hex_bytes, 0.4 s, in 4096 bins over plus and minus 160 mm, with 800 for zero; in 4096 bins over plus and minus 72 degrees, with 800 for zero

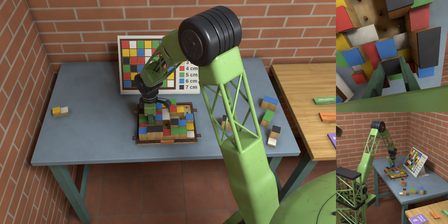R -74 1013 851, 0 100 0, 5 0 -100, 35. Base. Camera 1074, 0 75 66, 100 -1 0

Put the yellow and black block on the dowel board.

8028018077FB803808860800800800
